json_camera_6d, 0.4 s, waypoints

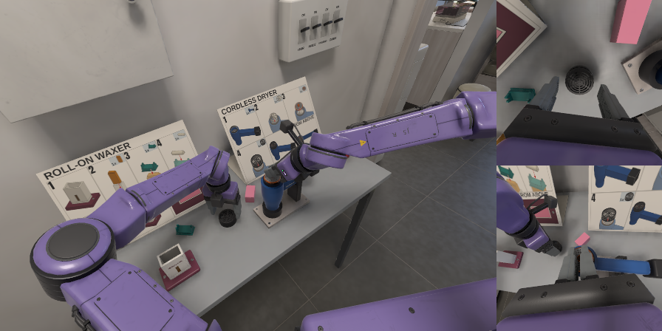R 67 16 643, -47 23 85, 68 -53 51, 11. L -73 148 729, 8 74 67, 97 10 -22, 74. Base. Camera 640, -8 -74 -67
{"right": {"position": [0.067, 0.016, 0.643], "rotation": [-0.572, -0.815, -0.093, 0.675, -0.532, 0.511], "gripper": 0.011}, "left": {"position": [-0.073, 0.148, 0.729], "rotation": [0.228, -0.666, 0.710, 0.970, 0.096, -0.222], "gripper": 0.074}, "base": [0.000, 0.000, 0.000]}

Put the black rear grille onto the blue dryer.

{"right": {"position": [0.068, 0.020, 0.646], "rotation": [-0.572, -0.815, -0.093, 0.675, -0.532, 0.511], "gripper": 0.000}, "left": {"position": [-0.070, 0.168, 0.747], "rotation": [0.228, -0.666, 0.711, 0.970, 0.095, -0.222], "gripper": 0.074}, "base": [0.000, 0.000, 0.000]}
